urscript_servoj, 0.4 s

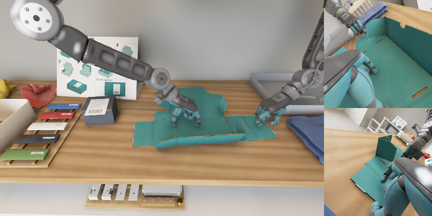R joints 29 58 -136 87 -142 -27 144, -39 -298 7, -3 16 -99, -19 97 16, 29, tips 15 16 107, 16 78 108, 6 43 74, -10 40 66. L joints -19 33 -70 97 15 -25 -35, -11 9 14, 0 -2 -100, 7 100 -2, 49, tips 12 -3 124, 15 -90 124, 6 -44 75, -10 -40 66. Torso joints 590. Base. Camera -566 145 471, 83 -6 -55, -8 -100 -1
servoj([0.5010, 1.0194, -2.3764, 1.5218, -2.4763, -0.4783, 2.5189]) # right
rq_move(178) # right
set_thumb([0.015, 0.016, 0.107]) # right
set_index([0.016, 0.078, 0.108]) # right
set_middle([0.006, 0.043, 0.074]) # right
set_ring([-0.010, 0.040, 0.066]) # right
servoj([-0.3370, 0.5750, -1.2228, 1.6888, 0.2687, -0.4322, -0.6110]) # left
rq_move(124) # left
set_thumb([0.012, -0.003, 0.124]) # left
set_index([0.015, -0.090, 0.124]) # left
set_middle([0.006, -0.044, 0.075]) # left
set_ring([-0.010, -0.040, 0.066]) # left
set_torso([0.590])
set_base([0.000, 0.000, 0.0000])

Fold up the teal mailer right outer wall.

servoj([0.4928, 1.0007, -2.3709, 1.4965, -2.4922, -0.4776, 2.5445]) # right
rq_move(176) # right
set_thumb([0.016, 0.016, 0.106]) # right
set_ring([-0.010, 0.040, 0.065]) # right
servoj([-0.3429, 0.5501, -1.2092, 1.6456, 0.2410, -0.4491, -0.6063]) # left
rq_move(165) # left
set_thumb([0.015, -0.015, 0.122]) # left
set_index([0.016, -0.067, 0.122]) # left
set_torso([0.589])
set_base([0.000, 0.000, 0.0001])
